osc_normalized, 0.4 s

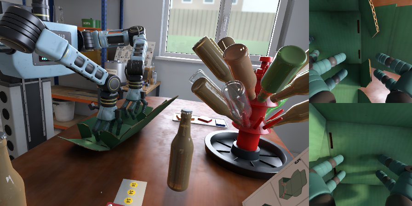R 436 -28 760, 0 0 -100, -7 100 0, 64, tips 19 -40 124, 19 40 124, -19 40 124, -19 -40 124. L 459 132 804, 3 0 -100, 4 100 0, 52, tips 19 35 117, 19 -34 117, -19 -34 117, -19 34 117. Base. Camera 907 -622 1136, -41 87 -29, 89 44 7

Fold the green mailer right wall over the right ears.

[0.000, 0.000, 0.000, 0.000, 0.000, 0.000, -0.14, 0.000, 0.000, 0.000, 0.000, 0.000, 0.000, 0.000, 0.000, 0.000, 0.000, 0.000, 0.000, 0.011, 0.010, 0.083, -0.003, 0.023, 0.010, 0.06, 0.000, 0.000, 0.000, 0.000, 0.000, 0.000, 0.000, 0.000, 0.000, 0.000, 0.000, 0.000, 0.000, 0.000, 0.000]
